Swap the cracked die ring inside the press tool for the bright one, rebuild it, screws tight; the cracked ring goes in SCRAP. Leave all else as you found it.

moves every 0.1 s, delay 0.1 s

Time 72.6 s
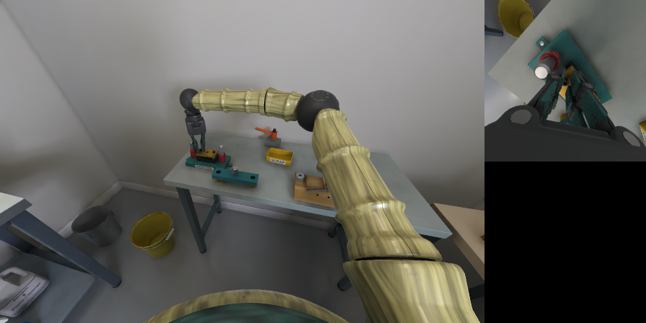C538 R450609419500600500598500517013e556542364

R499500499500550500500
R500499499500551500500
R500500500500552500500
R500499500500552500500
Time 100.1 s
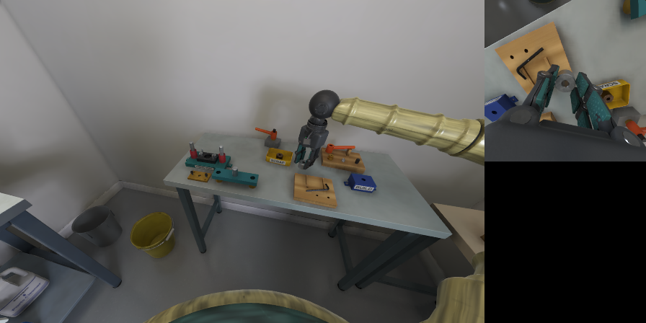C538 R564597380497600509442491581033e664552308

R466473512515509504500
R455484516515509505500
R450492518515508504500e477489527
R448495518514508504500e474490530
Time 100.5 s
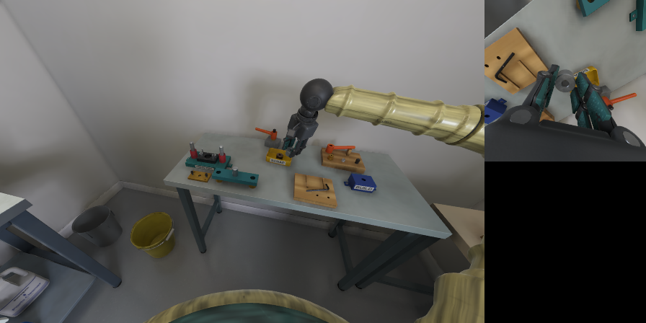C538 R544588388494594534456467584033e657546316

R452497516511508505500e472490529
R456498514507507505500
R455499515504508507500
R451500517501509509500
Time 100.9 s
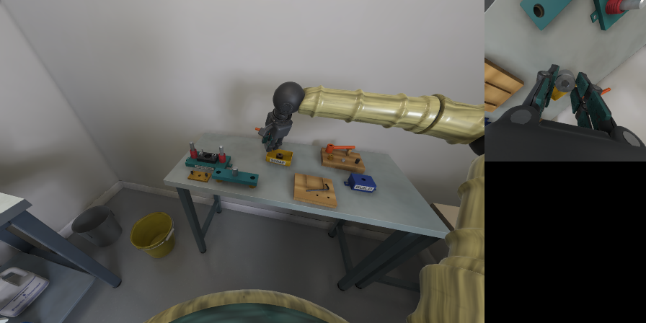C538 R524587395491590543471456585033e644541329

R447501518499510509500e462496532
R447501518499510509500e461498531
R447500518499510510500e461498528
R448499517499510510500e460498526
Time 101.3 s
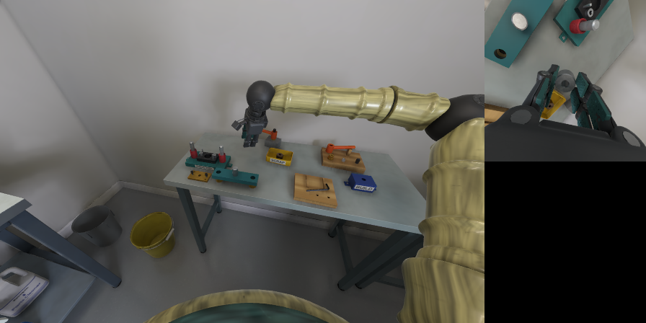C538 R504587402486589543488456589033e626539342

R453500516497509507500e459499524
R457501515495508504500e457499523
R456503514491509500500
R454504514487509498500
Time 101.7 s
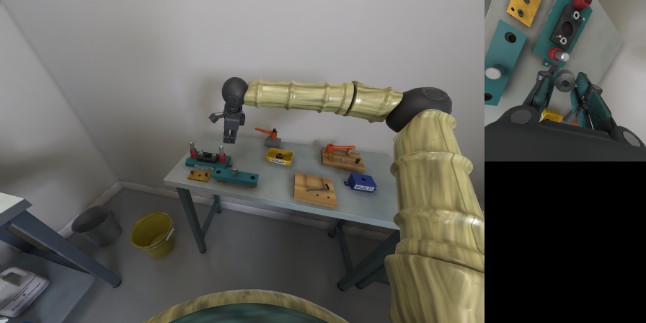C538 R484588409487592537503464593033e606537353

R452503515485509496500
R453504515484509496500
R459510512484509496500
R468517510485509496500
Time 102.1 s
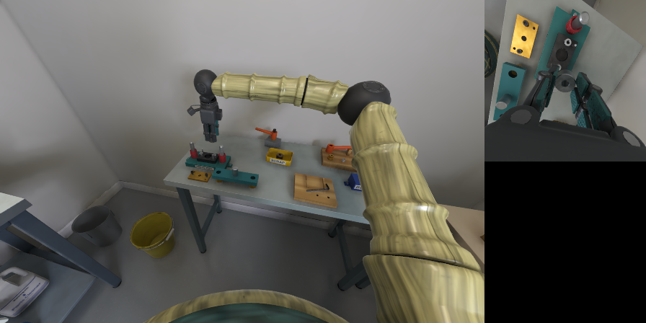C538 R464591415496599513515487598033e577538361

R481524506489507497500e466520510
R492529502492505498500e485522507
R499529500
R500526500
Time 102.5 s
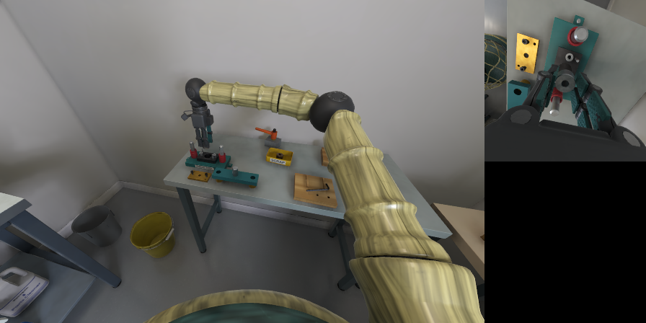C538 R459603416500600500523500597033e567546365

R500523499500500500500
R500519499
R500510500
hold
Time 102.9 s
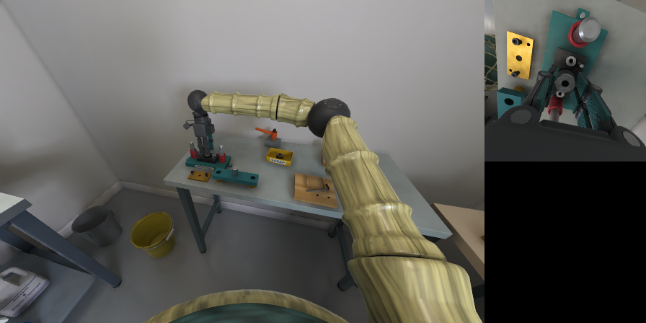C538 R459611416500600500523500597033e567550366

hold
hold
R501501500
R501504500
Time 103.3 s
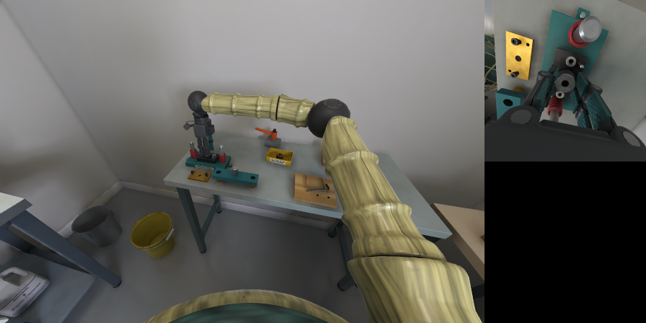C538 R459612417500600500523500597033e567550366

R500505499
R500505499
R500505500
R500506500
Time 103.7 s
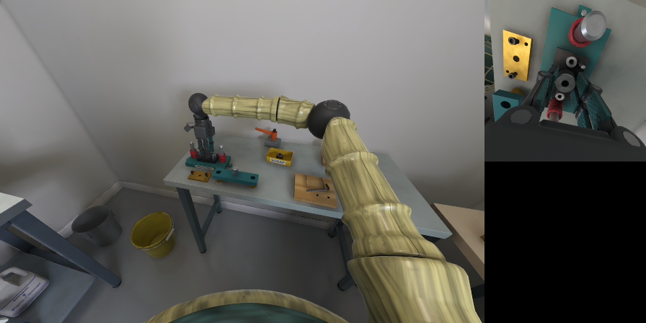C538 R459613417500600500523500597033e567551366

R500510500
R500512500
R500514500
R500516500
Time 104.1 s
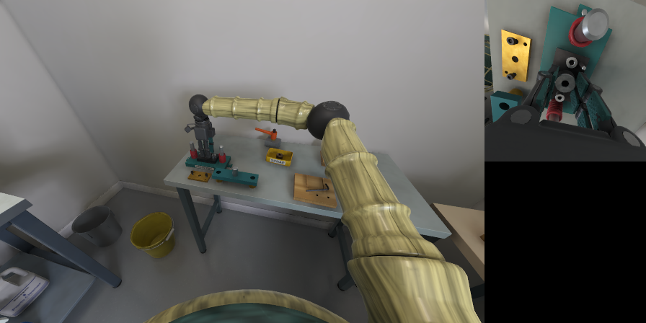C538 R459615417500600500523500597033e567552367

R500516500
hold
hold
hold
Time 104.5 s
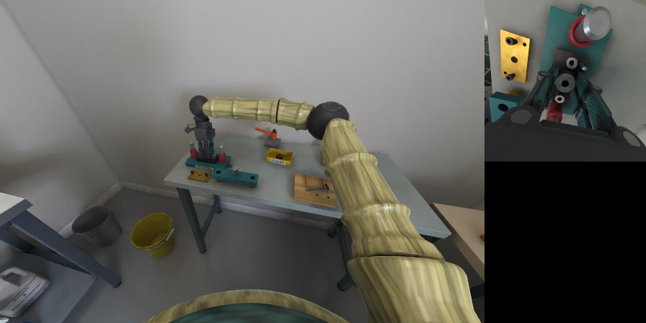C538 R459615417500600500523500597033e567552367

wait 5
R500514500
R500515500
R500516500
R500517500
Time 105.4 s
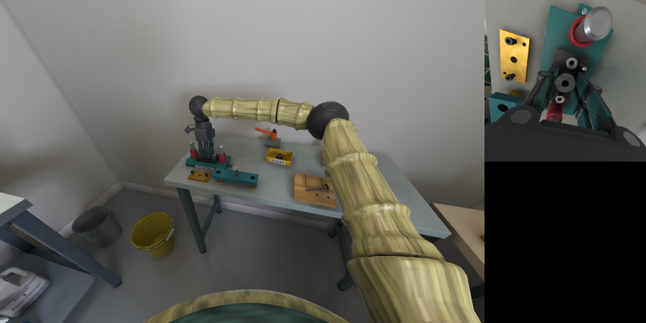C538 R459616417500600501523499597033e567552367

hold
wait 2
R500511500
R500507500
R500504500
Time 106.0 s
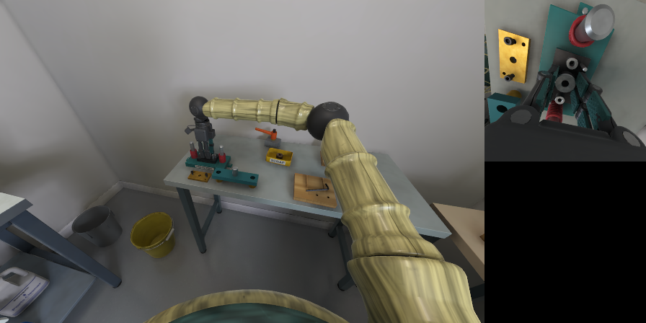C538 R459616417500600501523499597033e567552367

R500501500499500500513
hold
hold
hold
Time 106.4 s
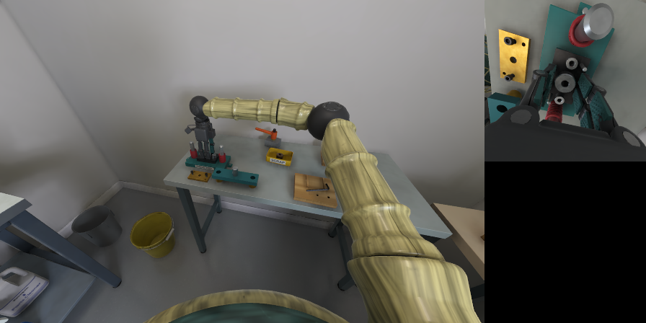C538 R459616416500600500523500597046e568552366

R500498499
R500491500
R500483499
R499479495
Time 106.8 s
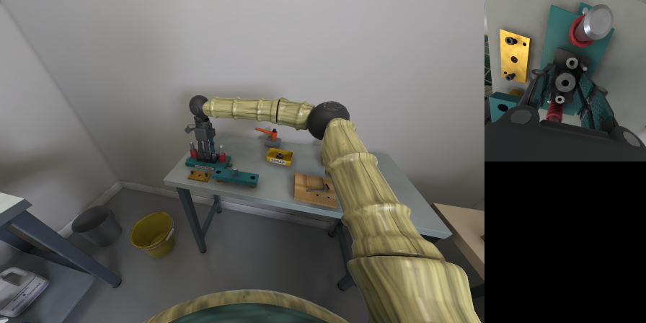C538 R459612416500600500523500597046e568550366

R497481489
R494489476
R491496463500500500526
R490500456e504496499
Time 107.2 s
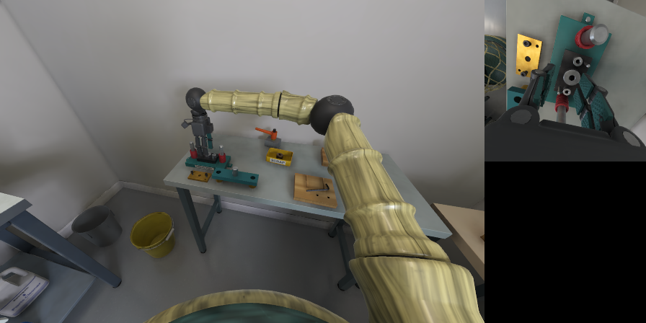C538 R457607409500600500523500597047e569546365

R490501455e503497499
R492509463e501501500
R494518474
R497521488
